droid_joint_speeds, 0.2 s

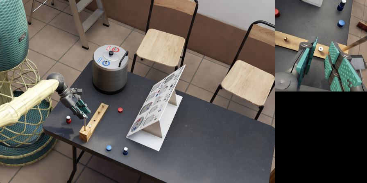R joints 95 56 62 137 32 74 99, 632 -196 125, 65 -4 -76, -5 -100 0, 26. Torso joints 641. Camera 1081 -1120 1535, -13 64 -76, 94 31 10

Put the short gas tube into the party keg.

[-0.10, 0.01, -0.08, -0.17, -0.16, -0.16, -0.01, 0.76, 0.000]
